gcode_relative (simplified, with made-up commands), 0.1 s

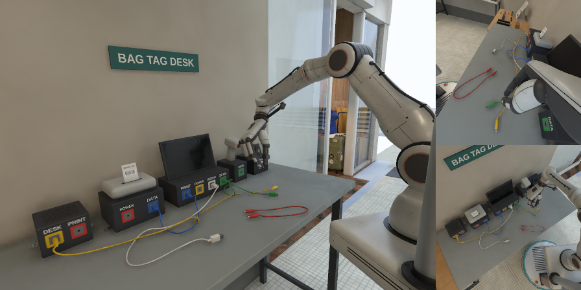R 538 224 982, -32 -17 -93, -25 96 -10, 0, tips 22 53 176, 23 77 177, 9 62 103, -14 57 92, -30 56 83. Base. Camera -337 626 1268, 95 -23 -20, -25 -97 -5

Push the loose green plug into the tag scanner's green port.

G91 G1 X-0.2 Y2.6 Z-0.7 A-0.1 B0.6 C3.0 S0.0
M100 (thumb) 1.3 8.2 -3.0
M100 (index) 1.6 -7.5 -3.5
M100 (middle) 0.0 0.0 -2.5
M100 (ring) 0.0 0.0 -2.0
M100 (little) 0.5 0.4 -2.0
